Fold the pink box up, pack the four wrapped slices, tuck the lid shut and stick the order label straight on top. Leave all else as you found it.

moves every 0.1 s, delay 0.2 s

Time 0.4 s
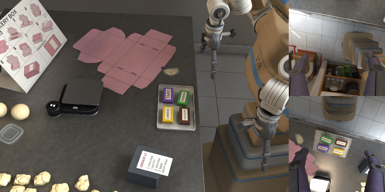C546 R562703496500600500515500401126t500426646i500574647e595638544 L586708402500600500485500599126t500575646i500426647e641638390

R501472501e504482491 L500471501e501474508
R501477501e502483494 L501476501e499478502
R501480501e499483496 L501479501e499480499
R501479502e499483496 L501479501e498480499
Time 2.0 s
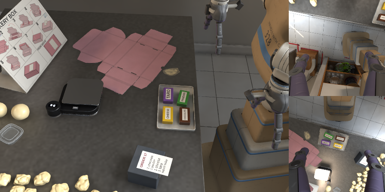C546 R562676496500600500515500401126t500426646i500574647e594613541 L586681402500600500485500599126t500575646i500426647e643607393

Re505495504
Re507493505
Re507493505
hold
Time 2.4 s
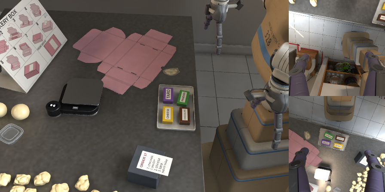C546 R562676496500600500515500401126t500426646i500574647e595612542 L586681402500600500485500599126t500575646i500426647e642607393

hold
hold
B500497499
B499490497
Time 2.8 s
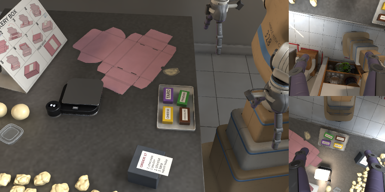C546 R562676496500600500515500401126t500426646i500574647e597610543 L586681402500600500485500599126t500575646i500426647e642607393

B498480494
B497470490
B496460487
B494453485
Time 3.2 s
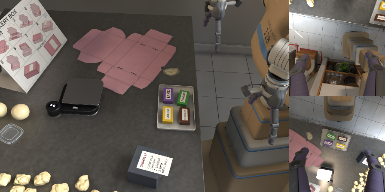C546 R561676503500600500514500401126t500426646i500574647e597610549 L584681409500600500486500599126t500575646i500426647e641607398

B494446483
B493440480
B492435479
B492434479
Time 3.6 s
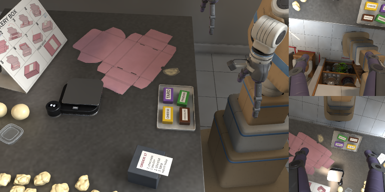C546 R561676529500600500509500400126t500426646i500574647e598609571 L579681434500600500491500600126t500575646i500426647e636607418

B492431478
B493434479
B493437480
B493440481
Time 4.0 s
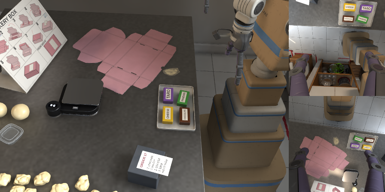C546 R562676569500600500501500400126t500426646i500574647e604610611 L574681473500600500499500600126t500575646i500426647e629607456

B494446482
B494452484
B495460487
B497468490
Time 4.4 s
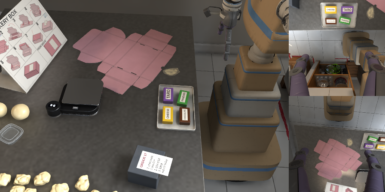C546 R565676594500600500497500400126t500426646i500574647e608610631 L572681498500600500503500600126t500575646i500426647e626607476

B498479493
B499489497
hold
hold
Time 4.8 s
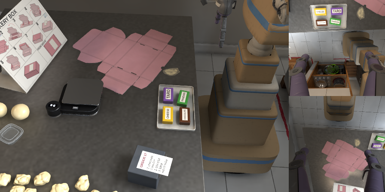C546 R567676609500600500494500400126t500426646i500574647e611610647 L571681513500600500506500600126t500575646i500426647e625607490

hold
hold
hold
R486513509490505498500t500506500i500493500 Lt500498500i500501500
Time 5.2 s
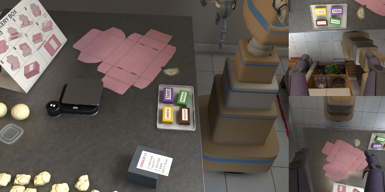C546 R567676608500600500494500400126t500426646i500574647e611610647 L571681511500600500506500600126t500575646i500426647e625607491

R471527515480511496500t500512500i500488500 Lt500493502i500510503
R464533519475515494500i500489500 Lt500496500i500505500
R467532518476518494500t500510499i500490499 Lt500496500i500504500
R473530515478520494500t500507500i500489500 Lt500498499i500501499
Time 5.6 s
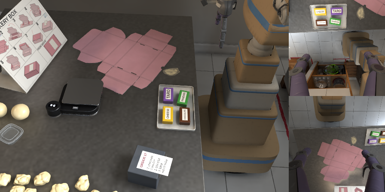C546 R559684612503598482483482403114t500434646i500565647e602614660 L571681512500600500506500600124t500571647i500430648e625607491

R476528513480522493500t500506500i500489500 Lt500497499i500502499
R477528512482523491500t500505500i500488500 Lt500497499i500503499
R476530512483524490500t500506500i500489500 Lt500496500i500503500
R478530512484524490500t500507500i500489500e496542530 Lt500496500i500504500
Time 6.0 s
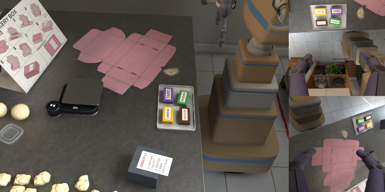C546 R546697617502587451453458423093t500443646i500553647e589633686 L571681512500600500506500600116t500567646i500434647e625607491

R479530512486524490500t500508500i500495500 Lt500491500i500505500
R481530510487525489500t500508500i500495500 Lt500497500
R481531509488526488500t500508500i500496500 Lt500493500i500504500
R482531509489526488500t500508500 Lt500495500i500504500
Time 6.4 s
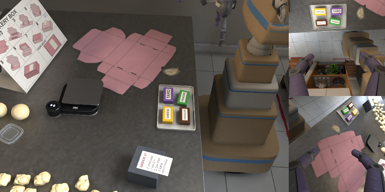C546 R536710622494574433423454456074t500452646i500542647e587651700 L571681512500600500506500600104t500560646i500439647e625607491

R483531508490525487500t500499500i500494499 L501499500t500494500i500510500
R483531508491525487500t500510499i500480497 Lt500495500i500504500
R482532508492526487500t500505499i500494499 Lt500495500i500504500
R483531507494526487500t500515498i500486497 Lt500495500i500504500
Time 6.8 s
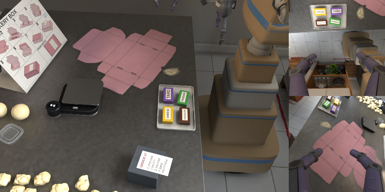C546 R527725625481566427406467496063t500458646i500537646e589668706 L571681512500600500506500600091t500554646i500446647e625607491

R484531507495526486500t500498500i500511501e500522495 Lt500495500
R485531506495526486500t500496501e498519492 Lt500495500i500505500
R485532506496526486500i500512502 Lt500495500i500505500
R484531506497526486500 Lt500495500i500505500
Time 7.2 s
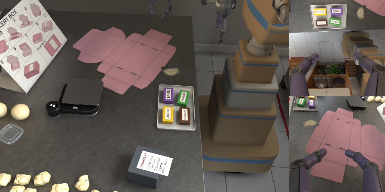C546 R519739629467565431407489535046t500467645i500529645e590680705 L571681512500600500506500600081t500548646i500450647e625607491

R483532506497526485500e497527478 Lt500495500i500510500
R483532506498526485500e497530472 Lt500499500
R486531506499525486500e495525469 Lt500487499i500524497
R493517503500515491500e497512479 Lt500497500i500505500
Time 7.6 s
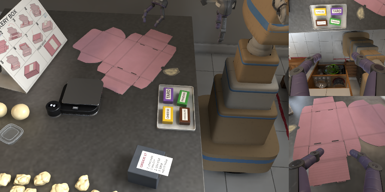C546 R511754632457570443427511568059t500462646i500538647e589689699 L571681512500600500506500600068t500542646i500457647e625607491

R499504501 Lt500485498i500518497
Lt500504500i500492501
hold
hold
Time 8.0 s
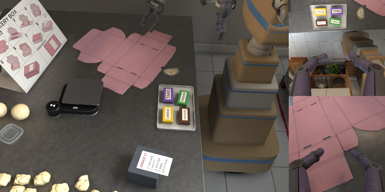C546 R508761633456575450443519580059t500462646i500538647e588696691 L571681512500600500506500600043t500532645i500473645e625607491

hold
L502498501
R502497500
L502498501i500499500
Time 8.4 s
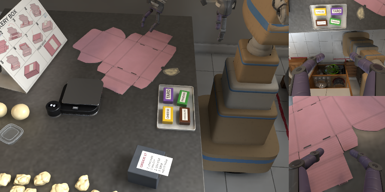C546 R508761633455574450443519580059t500462646i500538647e588696691 L571681512500600500506500600059t500539646i500463647e625607491

hold
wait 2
L500498497501497501500
L497497491503492504500
L493496483505486506500
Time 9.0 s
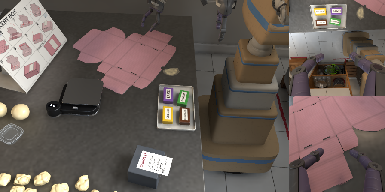C546 R508760633455574450443519580059t500462646i500538647e588696692 L571681512500600500506500600060t500539646i500462647e625607491

L490496475507480508500e511510482
L488497468509474509500e515514477
L487500460512468510500e517521471
L487505455514464510500e517528467
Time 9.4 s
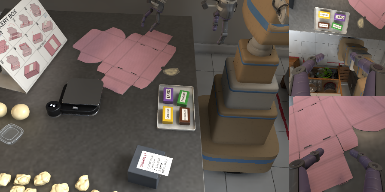C546 R508760633455574450442519580059t500462646i500538647e588696692 L568680505492599507486492599060t500539646i500462647e629610485

L487513451517460509500e517536465
L487523450520458507500e514543466
L487535453522457504500e510551468
L486547459525456501500e504558471
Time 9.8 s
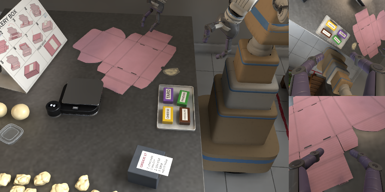C546 R508760633455574450442519580059t500462646i500538647e588695691 L561683486471594519442467574060t500539646i500462647e637623470

L483558471526457497500
L477566484526459494500e486565482
L469569499524463493500e476565489
L462571514523465491500e467564498
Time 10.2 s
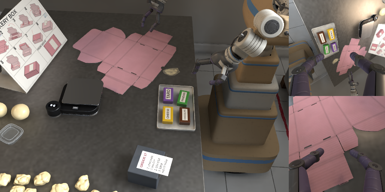C546 R508760633455575451443518580059t500462646i500538647e588696692 L553702469455584529413451509060t500539646i500462647e639647458

L457566528519469490500e457556507
L455558541515474489500e451547516
L452549552512477490500e446539523
L453539557507479491500e445528529
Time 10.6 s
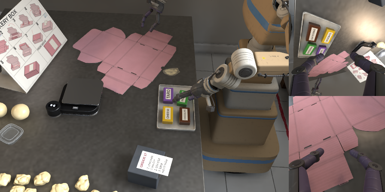C546 R508760633455575451443518580059t500462646i500538647e588695692 L537732473450580533418470450060t500539646i500462647e626673457

L454527558503482492500e444518535
L456515555500484495500e447509538
R502498501 L458504550497486498500e452501539
L463495543495488501500e458495538
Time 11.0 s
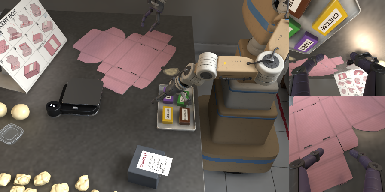C546 R508760633455575451443518580059t500462646i500538647e588695692 L517751495453583529434489425060t500539646i500462647e604685468

L467489537494489503500e463491537
L473485530494490504500e471489533
L477484524494492504500e478490529
L482484518495494504500e482491525
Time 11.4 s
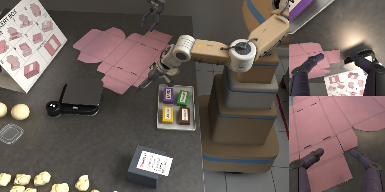C546 R508760633455574450443519580059t500462646i500538647e588695692 L500751514449585516449485415060t500539646i500462647e586684484

L488488512497496504500e487492518
L494492507498497503500
L499495503
L502498501
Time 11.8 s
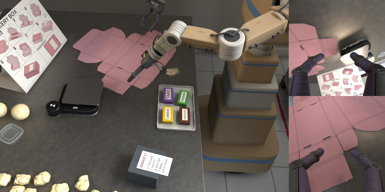C546 R508760633455574450443519580059t500462646i500538647e588695692 L491745522443582504459476412060t500539646i500462647e579679494

hold
hold
R501509498 L502521499
R500520496e500513482 L502542498
R500520496e501515481 L501548497
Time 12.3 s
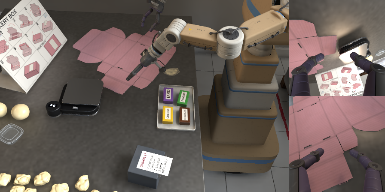C546 R508760633455574450443519580059t500462646i500538647e588695692 L491745522443582503460476412060t500539646i500462647e579679494

R502516497e501511484 L501545497
R502512498e501507486 L503535500
R502510500 L504524501
R503506500 L503512502
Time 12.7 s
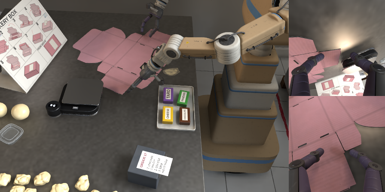C546 R507769631456575450442519580059t500462646i500538647e589701686 L490764521443582504460476412060t500539646i500462647e579689498

hold
Li500496502
Ri500502501 Li500494502
R504504499 Li500493503
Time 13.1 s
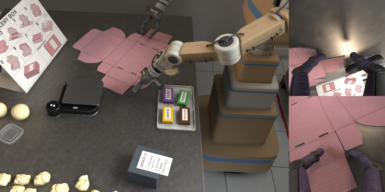C546 R507770631454574450442518580058t500462646i500537646e589702684 L491769522442582505460477411056t500539646i500466645e580692500

R506502495i500503502 L504503500i500492503
R508501493499499498500 L507502504498501500500i500491503
R512501499499498498500e505506504 L513502510498505500500i500490503
R517501509e510509514 L521502515499509499500i500487502
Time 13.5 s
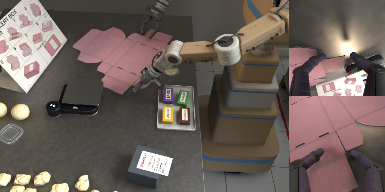C546 R507770630454574451442517580061t500462646i500539646e589702684 L491769523442582505460477411055t500539646i500468646e580692499

R521502518500498499500i500499501 L527502519499512499500i500485502
R522502522500497499500i500500501 L530502522499514499500i500483502
R522501523499497498500 L531502523499515500500i500482502
R523501525499497498500 L533503524499516500500i500481501
